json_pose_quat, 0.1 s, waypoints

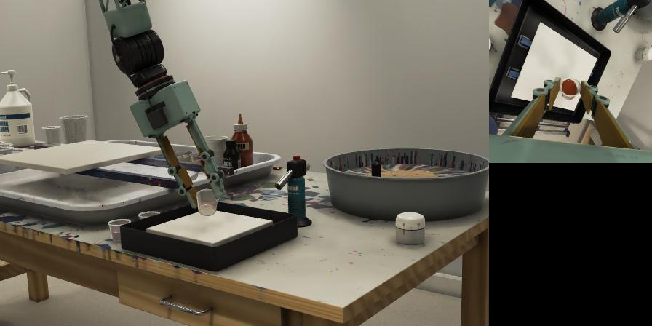R 716 -373 905, 18 -36 -92, 26 -88 40, 51. Base. Camera -361 -1372 1236, 76 62 -18, 63 -78 -4
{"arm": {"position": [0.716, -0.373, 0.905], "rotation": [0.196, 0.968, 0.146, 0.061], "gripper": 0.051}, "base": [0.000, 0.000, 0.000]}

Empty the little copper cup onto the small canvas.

{"arm": {"position": [0.723, -0.372, 0.898], "rotation": [0.262, 0.881, 0.395, 0.007], "gripper": 0.049}}
